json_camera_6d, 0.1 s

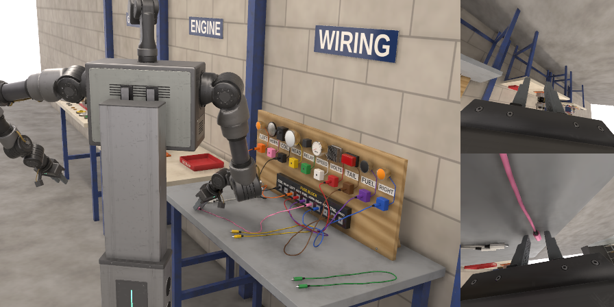R -138 233 2281, -51 61 61, -65 19 -74, 30. L -721 114 2203, 25 51 82, -92 -13 36, 30. Base. Camera 865, 3 -96 -27
{"right": {"position": [-0.138, 0.233, 2.281], "rotation": [0.568, 0.767, -0.299, -0.648, 0.192, -0.737], "gripper": 0.030}, "left": {"position": [-0.721, 0.114, 2.203], "rotation": [-0.287, 0.853, -0.437, -0.925, -0.127, 0.359], "gripper": 0.030}, "base": [0.000, 0.000, 0.000]}

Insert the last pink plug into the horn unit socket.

{"right": {"position": [-0.138, 0.233, 2.281], "rotation": [0.565, 0.771, -0.293, -0.648, 0.195, -0.737], "gripper": 0.000}, "left": {"position": [-0.721, 0.114, 2.203], "rotation": [-0.287, 0.853, -0.437, -0.925, -0.127, 0.359], "gripper": 0.030}, "base": [0.000, 0.000, 0.000]}
